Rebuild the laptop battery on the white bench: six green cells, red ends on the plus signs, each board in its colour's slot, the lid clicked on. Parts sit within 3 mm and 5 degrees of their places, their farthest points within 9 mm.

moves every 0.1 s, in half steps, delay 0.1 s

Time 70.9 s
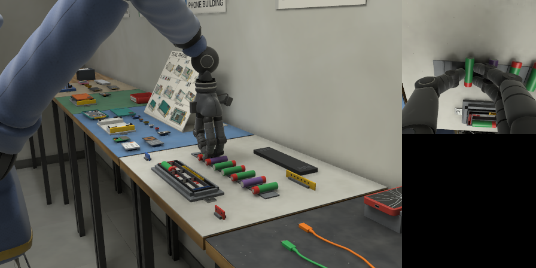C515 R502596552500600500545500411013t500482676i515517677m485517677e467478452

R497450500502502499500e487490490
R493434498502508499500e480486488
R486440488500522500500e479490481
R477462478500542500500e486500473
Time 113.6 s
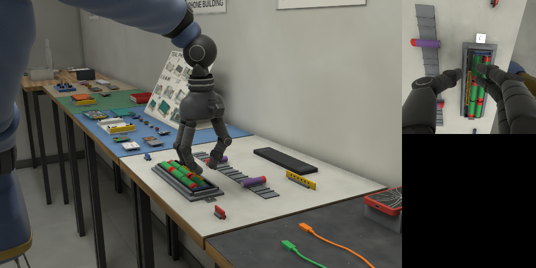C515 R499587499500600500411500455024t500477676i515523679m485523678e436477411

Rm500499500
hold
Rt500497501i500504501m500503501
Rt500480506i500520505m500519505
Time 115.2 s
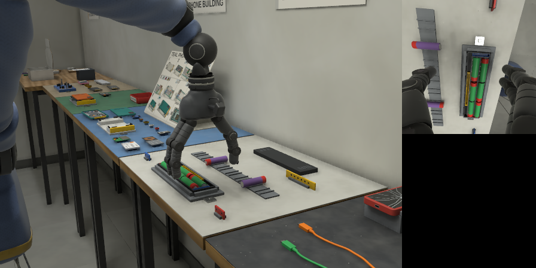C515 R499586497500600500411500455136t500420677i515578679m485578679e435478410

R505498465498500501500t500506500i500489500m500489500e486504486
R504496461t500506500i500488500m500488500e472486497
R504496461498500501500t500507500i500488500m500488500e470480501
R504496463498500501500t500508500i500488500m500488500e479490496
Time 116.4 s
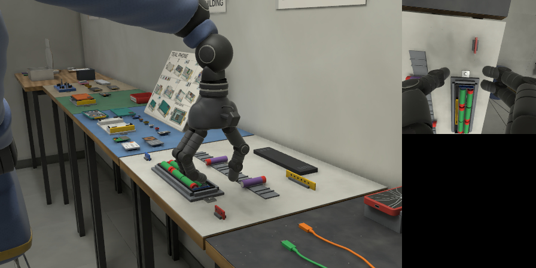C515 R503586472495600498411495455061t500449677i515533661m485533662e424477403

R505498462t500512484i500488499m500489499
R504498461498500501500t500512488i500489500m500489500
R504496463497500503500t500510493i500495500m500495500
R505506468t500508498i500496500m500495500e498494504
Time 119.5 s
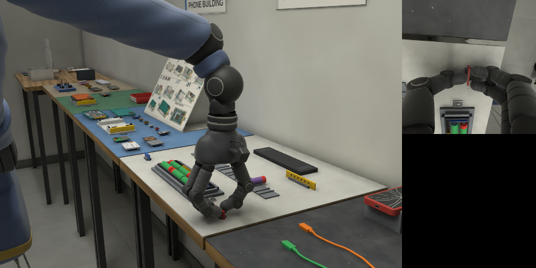C515 R506601459493600497411493455005t500486659i515513660m485513660e424479401

Rt500499500i500498500m500498500
Rt500501498i500499499m500499499
R498498501498500501500t500503497i500498498m500498498
Rt500505497
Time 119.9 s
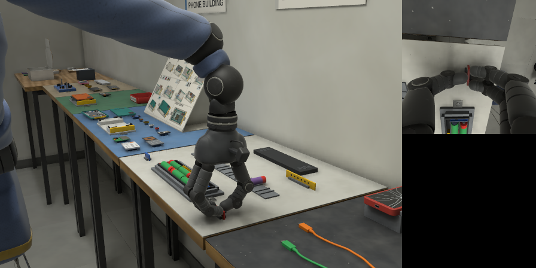C515 R506601459493600497411493455002t500486659i515510660m485510661e424479401

R498494501m500498498
R496478501i500497499m500497499
R496458501t500504498
R495440507500498500500
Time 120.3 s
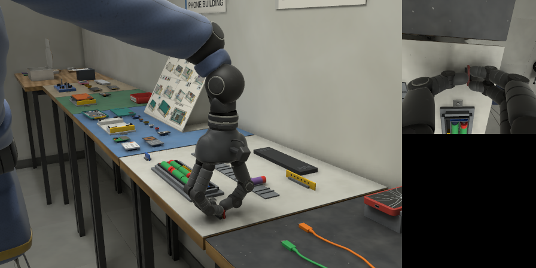C515 R506599459493600496411492456000t500488658i515510660m485510660e424478402

R491434515500492500500i500496498
R480450539500478500500
R471472562500464500500
R461490585500452500500
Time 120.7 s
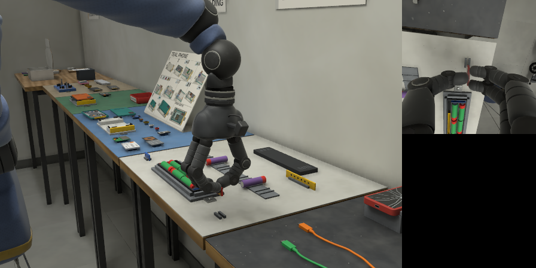C515 R504588463493600496414492449000t500488658i515510660m485510660e420472406

R452496600500444500500e529508510
R449498608502438499500e536512510
R450498607503436500500e535502521
R449496608501438502500e546508522
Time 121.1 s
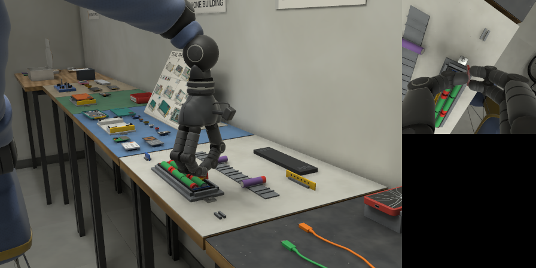C515 R495587483496600493441492420000t500488658i515510660m485510660e424470411

R447498610501438502500e548508528
R449500608503438503500e552508530
R449496608504438502500e552506535
R449498608504438502500e560512539
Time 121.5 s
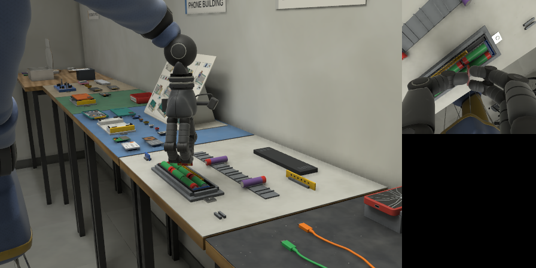C515 R484587508499600491487491401000t500488658i515510660m485510660e435468422

R450498607501438502500e559508548
R452504603501440502500e563514549
R456510592504448502500m500496498e559518545
R467520565504462502500e549518532
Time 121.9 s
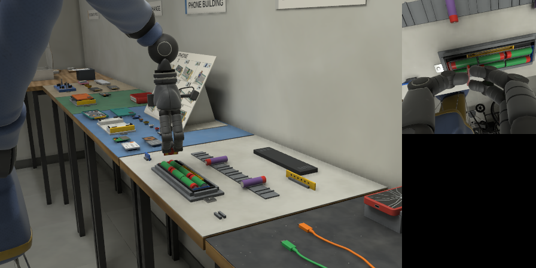C515 R476587527503600491526491404000t500488658i515510660m485510660e444468432

R480524539504478502500e545524518
R489518519503490500500e532526502
hold
hold
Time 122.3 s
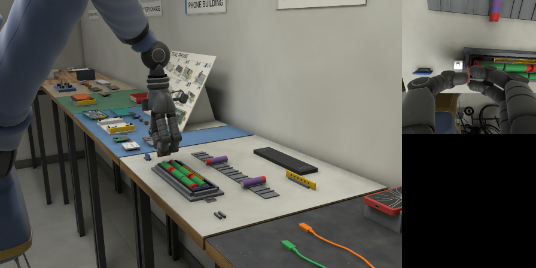C515 R471592537503600493544492411000t500488658i515510660m485510660e453471438

R497496500501500502500
hold
hold
hold
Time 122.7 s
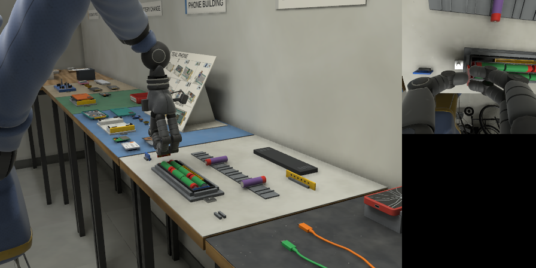C515 R471592537503600494545493411000t500488658i515510660m485510660e453472438

hold
R500496497499502498500
R505498493496502498500
R505504491495502497500
R504510492495502497500
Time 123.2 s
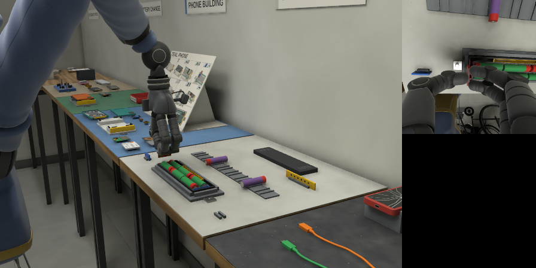C515 R472592536503600493544492410000t500488658i515510660m485510660e453471438

R501512494
R499514498
R497512500
R498508501
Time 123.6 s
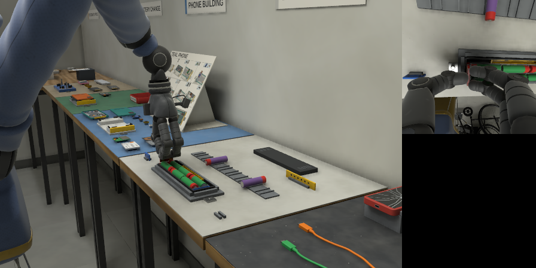C515 R473595535504599490543489410000t500488658i515510660m485510660e454471440

R498502501
hold
hold
R498502501t500502499i500498499m500498499
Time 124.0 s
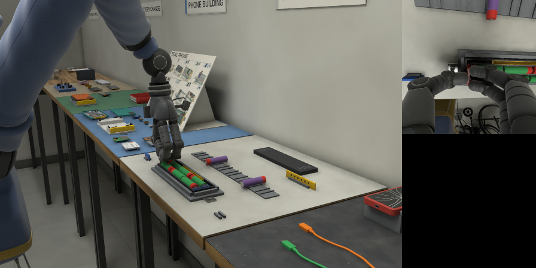C515 R473596535504599490543489410000t500488658i515510660m485510660e454471440

Rt500500501i500499500m500499500
Rt500498500i500502500m500502500
R497498500t500497500i500503500m500503500
R497488500t500496499i500505500m500505500
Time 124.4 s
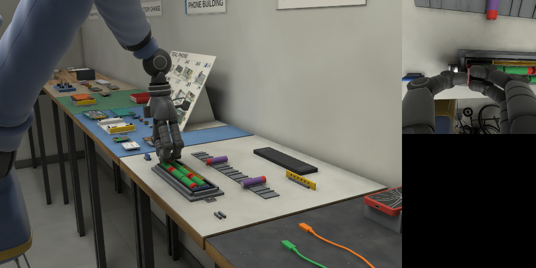C515 R473596535504599490543489410002t500486658i515510659m485510659e454471440

R495480504t500494500i500507501m500508501
R491476515508498504500t500496500
R486482524515498506500m500504501
R487494518515498506500
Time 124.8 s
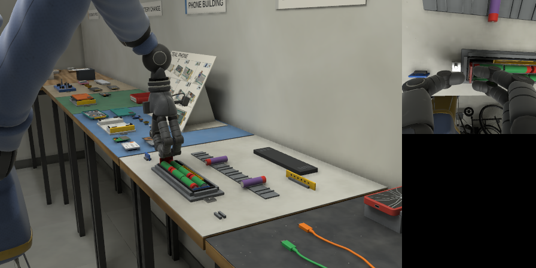C515 R472593537503600494544494410014t500481658i515517660m485518660e453471439

R492506512508498504500
R497514505
R497516503
R497514500
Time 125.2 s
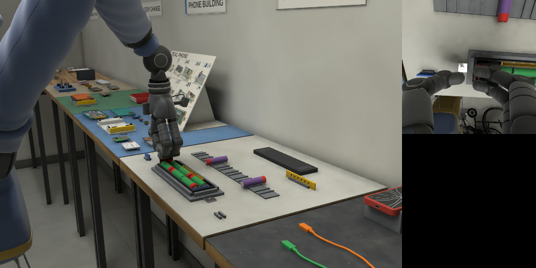C515 R471595539501600499545499410015t500481658i515517660m485518660e455475435

R499512498
Ri500501501
hold
Ri500503502
hold
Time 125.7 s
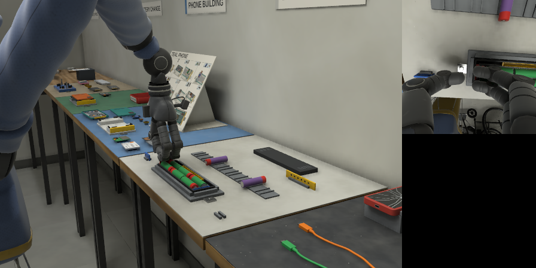C515 R471596539501600499545499410014t500480658i515516659m485517659e456475435

R497502500m500502503e510516490
R496488501501502502500i500504502
R495474504501506502500i500504502m500502503
R492468509500520500500i500501501m500501501
R484470515499534498500i500499500m500500499
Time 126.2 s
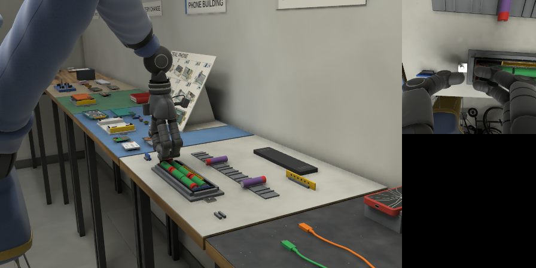C515 R471594539500600499543499410016t500480658i515520660m485519661e455476434

R479482525499552498500m500499499
R474492531497566500500
R474498534496574501500e514490540
R472498535498576501500e516496536
